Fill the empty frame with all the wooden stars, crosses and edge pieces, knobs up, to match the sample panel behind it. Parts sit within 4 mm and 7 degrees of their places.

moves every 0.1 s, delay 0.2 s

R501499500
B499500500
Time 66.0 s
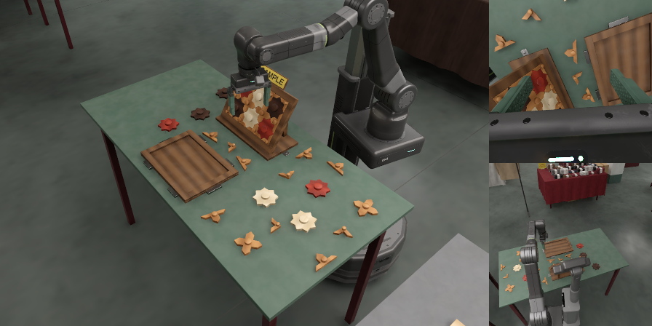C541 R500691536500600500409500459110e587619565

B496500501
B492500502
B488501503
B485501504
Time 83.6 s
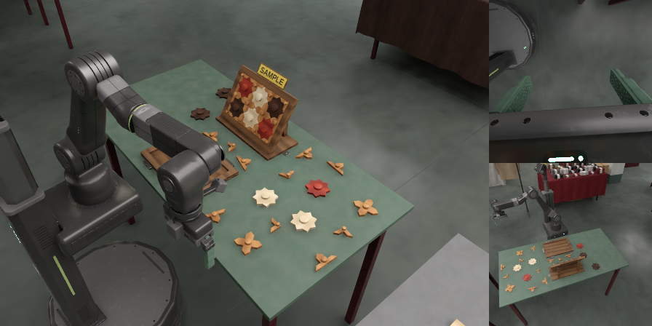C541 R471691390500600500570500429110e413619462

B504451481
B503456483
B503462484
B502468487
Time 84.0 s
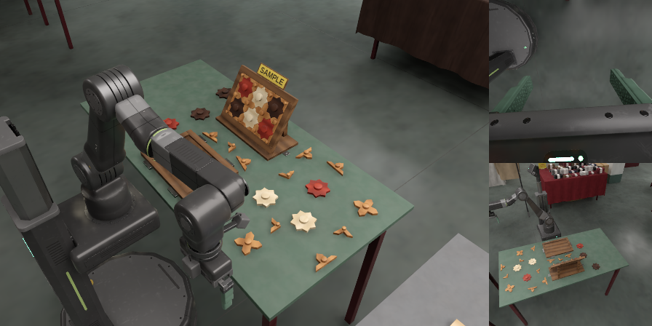C541 R482691367500600500565500424110e428619444

B502474490
B502480492
B501487494
B500493497
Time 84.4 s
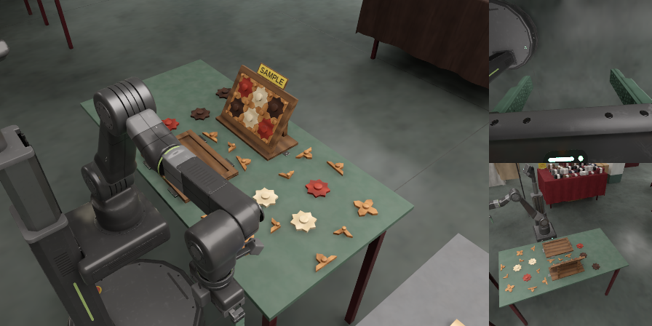C541 R485691357500600500563500422110e435618434

hold
hold
R501500503
R508504510500503500500
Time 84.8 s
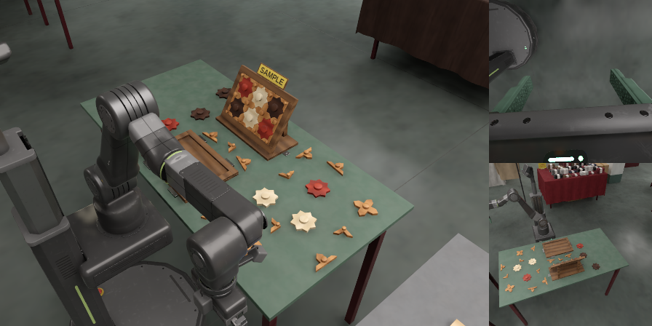C541 R486691355500600500563500422110e436618433

R516509519500507500460
R524513529500510500460
R529516536500512500460
R532517539500513500500
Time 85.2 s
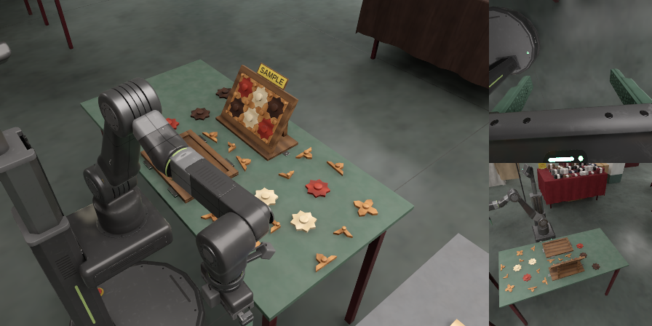C541 R492694363500600500555500417110e438618436

R532518540500513500460
R532518540500513500463
R532518540500514499500
R533518540500514499500
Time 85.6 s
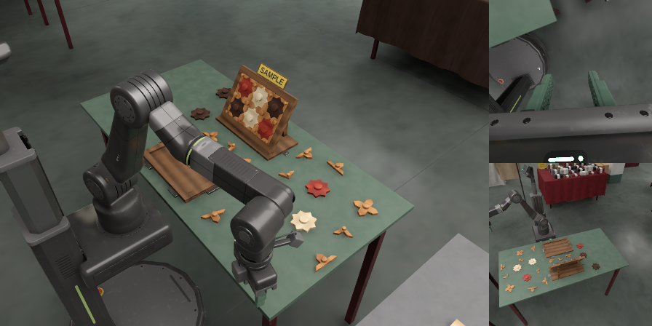C541 R508703382500600500535500406033e443618443

R532518540500513500500
R532518539500513500500
R532518539500513499500
R532518539500513499500
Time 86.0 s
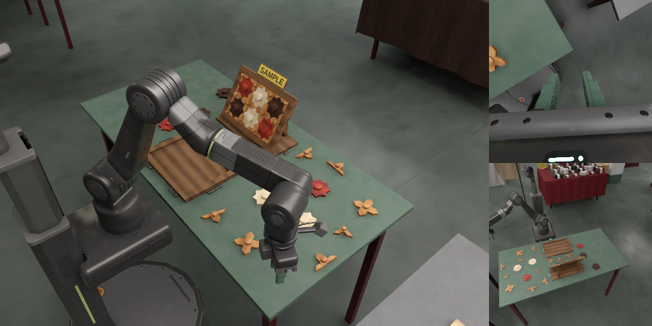C541 R522712399500600500515500401033e451620449

R532518539500514500500
R532518539501514500500
R532518539501513499500
R532518539500513499500
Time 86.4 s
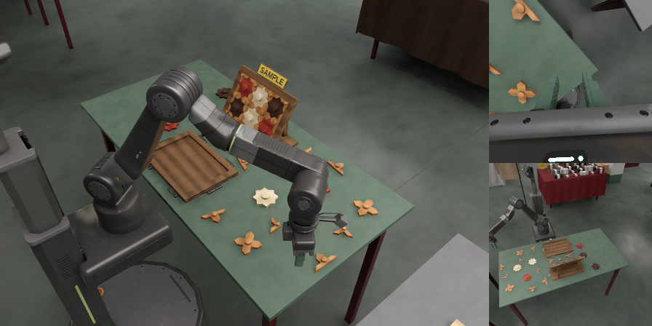C541 R535719414499600500497500400033e460624455

R532517539500513499500
R531518539500514500500
R531518539500514500500
R532518539500513499500
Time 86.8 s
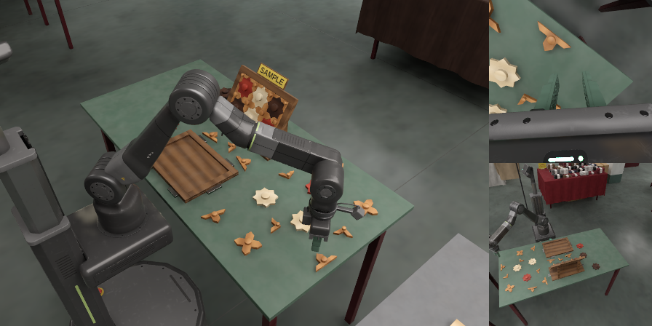C541 R549727432500600500476500403033e470631462

R532517539500513499500
R531517539500513499500
R531518538500513499500
R529517536501513500500
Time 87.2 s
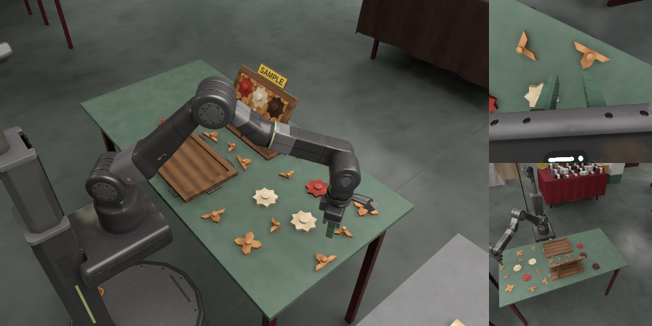C541 R563735449500600499457499410033e480641470

R526516533501512500500
R519513524500508499500
R511510514500504499500
R504505506500502499500
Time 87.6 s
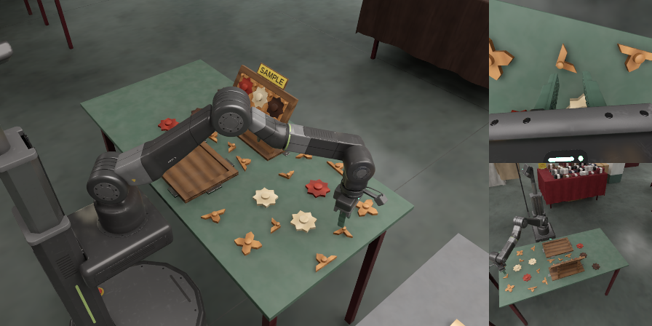C541 R575743464499600499442499419033e488652477

hold
hold
hold
hold
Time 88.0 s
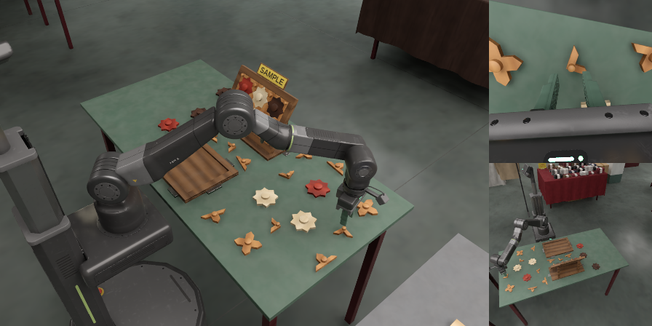C541 R576744465500600499441500419033e489654478

hold
R498498500
hold
R498498499
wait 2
R499507500
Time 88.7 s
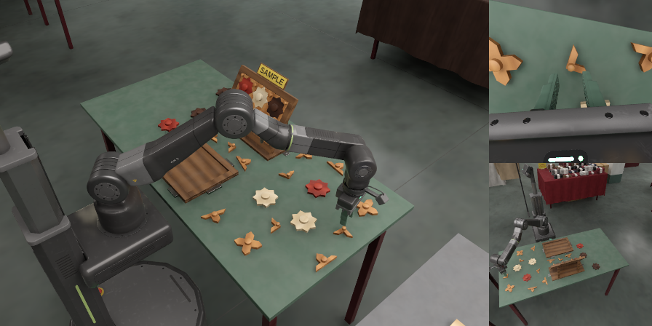C541 R576744464500600499441500419033e489654478

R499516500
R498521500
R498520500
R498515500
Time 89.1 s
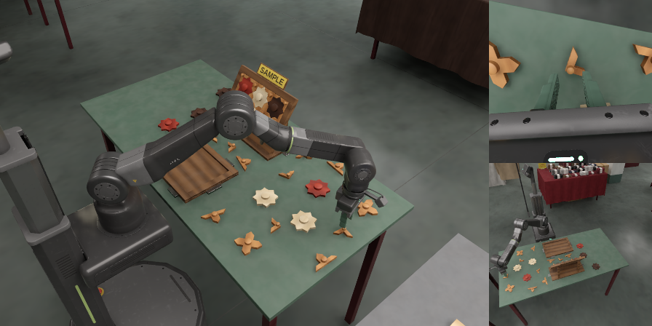C541 R576750464500600500441500419033e491656478

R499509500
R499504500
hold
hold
